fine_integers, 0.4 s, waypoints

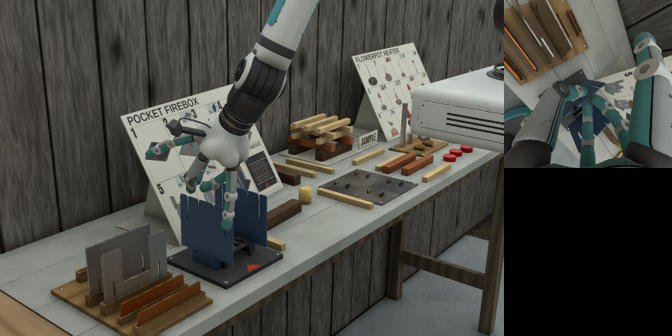R 496 387 184, 53 12 -84, 23 -97 1, 15, tips 0 -16 146, 98 -31 141, 9 12 146, -10 12 146, -98 -32 141. Base. Camera -364 1114 596, 67 -67 -32, -71 -70 -1
49598,38739,18381,-29366,-3512,-8759,1476,0,-1597,14593,9769,-3145,14063,934,1155,14617,-967,1189,14620,-9801,-3168,14056,0,0,0

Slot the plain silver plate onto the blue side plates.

50847,43748,19538,-26920,-9740,-7657,1798,0,-1690,14591,11213,-3630,12964,1000,1389,14656,-1058,1330,14644,-11238,-3659,12968,-2,-8,0
